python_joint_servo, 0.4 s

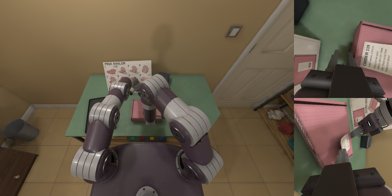R joints -38 40 32 112 36 -49 -86, 442 -22 872, 72 -1 -70, 70 -2 72, 0. L joints -10 71 21 41 39 45 -108, 596 -6 816, 6 -47 -88, -100 -2 -6, 30. Torso joints 742. Base. Head 0 54. Camera 16 1 1608, 58 0 -81, 0 -100 0
right.servo_j([-0.657, 0.706, 0.556, 1.959, 0.633, -0.863, -1.503])
right.gripper.move(0.000)
left.servo_j([-0.173, 1.246, 0.363, 0.720, 0.688, 0.782, -1.884])
left.gripper.move(0.030)
torso.move(0.742)
base.move(0.000, 0.000, 0.000)
head.move(0.000, 0.950)

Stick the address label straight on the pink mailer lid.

right.servo_j([-0.689, 0.767, 0.598, 1.928, 0.626, -0.918, -1.445])
